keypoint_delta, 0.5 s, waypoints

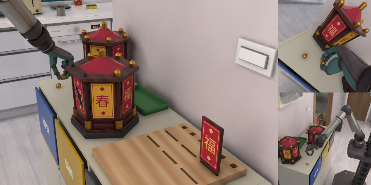R -294 471 1170, -1 100 0, 76 1 64, 11, tips 15 32 124, 24 58 125, 6 59 125, -10 43 56, -22 42 51. Base. Camera 1450, 1 42 91, 100 -2 0

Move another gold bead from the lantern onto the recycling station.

R487562523510500509494500495t501508498i499496498m500496498r500499500l501498502 B500500500
